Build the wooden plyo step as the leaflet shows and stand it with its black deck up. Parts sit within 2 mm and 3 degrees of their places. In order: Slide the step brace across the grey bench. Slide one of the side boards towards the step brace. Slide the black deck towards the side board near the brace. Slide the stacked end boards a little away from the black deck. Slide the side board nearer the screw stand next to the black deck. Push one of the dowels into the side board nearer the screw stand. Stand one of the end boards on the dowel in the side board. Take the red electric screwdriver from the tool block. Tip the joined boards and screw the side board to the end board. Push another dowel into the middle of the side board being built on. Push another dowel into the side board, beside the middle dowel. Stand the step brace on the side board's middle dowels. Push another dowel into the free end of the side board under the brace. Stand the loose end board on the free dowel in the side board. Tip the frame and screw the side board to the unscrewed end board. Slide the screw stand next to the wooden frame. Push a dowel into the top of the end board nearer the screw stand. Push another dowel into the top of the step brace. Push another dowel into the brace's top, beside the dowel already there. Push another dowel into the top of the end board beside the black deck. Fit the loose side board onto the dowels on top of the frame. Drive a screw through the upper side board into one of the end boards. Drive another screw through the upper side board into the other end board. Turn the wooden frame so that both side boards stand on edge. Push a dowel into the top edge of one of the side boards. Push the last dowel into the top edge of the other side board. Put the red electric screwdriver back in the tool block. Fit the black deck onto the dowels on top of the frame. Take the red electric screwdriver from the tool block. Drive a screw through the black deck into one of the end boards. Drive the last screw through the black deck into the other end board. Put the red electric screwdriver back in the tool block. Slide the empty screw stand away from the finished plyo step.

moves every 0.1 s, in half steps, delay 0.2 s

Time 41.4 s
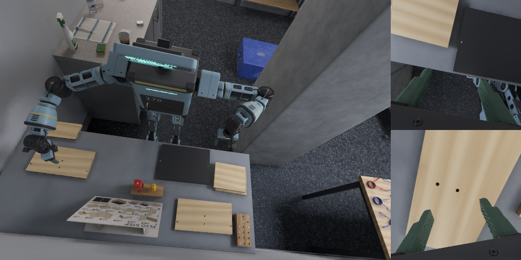C560 R330796350500600500457501590070e345718422 L577744366499600491400500510070e631696426

E590507
E556504
hold
hold
hold
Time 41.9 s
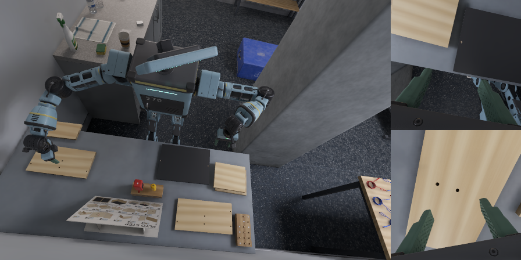C560 R330796350500600500457500590070e345718422 L577744366499600491400500510070e631696426

hold
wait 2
R514484511499490502500
R533466522499480502500
R549450534497472501500
R560442540497466501500
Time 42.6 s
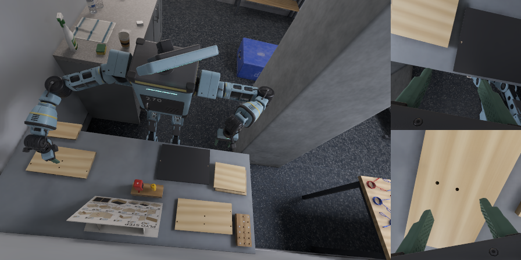C560 R332793351499600499452500588070e344715426 L576744366499600491400500510070e631696426

R566436546497464501500
R568434545499462502500
R570432546499462502500
R570432546497462501500
R567434547497460501500
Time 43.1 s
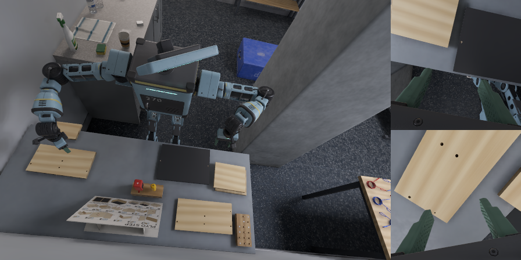C560 R347778362498600496429501570070e340708438 L577744366499600491400500510070e631696426

R568432545499460502500
R570432546500462500500
R568434545500462500500
R565438543499462502500
R561442539499466502500
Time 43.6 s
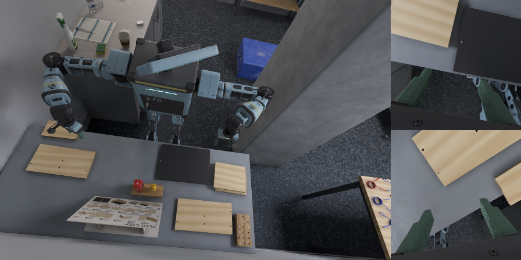C560 R369758376498600493407501536070e340702451 L577744366499600491400500510070e631696426

R552450533500472500500
R537464524500480500500
R520482514500490500500
R507494504501496498500
hold
